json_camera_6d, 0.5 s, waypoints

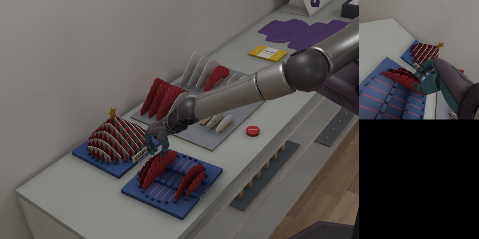R -70 104 1408, 1 77 63, -83 -35 44, 17, tips 15 31 125, 24 63 125, 6 63 126, -10 41 66, -22 39 60. Base. Camera 997, -7 -82 -57
{"arm": {"position": [-0.070, 0.104, 1.408], "rotation": [-0.561, 0.528, -0.637, -0.828, -0.348, 0.441], "gripper": 0.017, "thumb": [0.015, 0.031, 0.125], "index": [0.024, 0.063, 0.125], "middle": [0.006, 0.063, 0.126], "ring": [-0.010, 0.041, 0.066], "little": [-0.022, 0.039, 0.060]}, "base": [0.000, 0.000, 0.000]}

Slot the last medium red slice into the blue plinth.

{"arm": {"position": [-0.045, 0.018, 1.437], "rotation": [-0.561, 0.532, -0.634, -0.827, -0.346, 0.442], "gripper": 0.017, "thumb": [0.015, 0.030, 0.125], "index": [0.024, 0.063, 0.126], "middle": [0.006, 0.064, 0.126], "ring": [-0.010, 0.041, 0.066], "little": [-0.021, 0.039, 0.059]}, "base": [0.000, 0.000, 0.000]}
